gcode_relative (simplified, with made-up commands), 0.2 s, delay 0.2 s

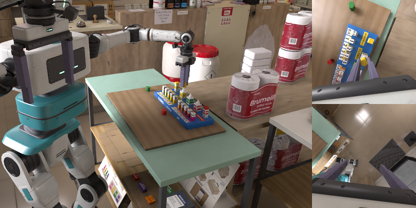R 410 -332 457, 0 0 -100, 0 -100 0, 128. L 381 615 120, 0 0 -100, 15 99 0, 25. Base. Camera 986 -836 788, -42 79 -45, 87 49 3

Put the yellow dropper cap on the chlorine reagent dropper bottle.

T2 G91 G1 X-0.3 Y0.0 Z-9.5 A0.0 B0.0 C0.0 S17.0
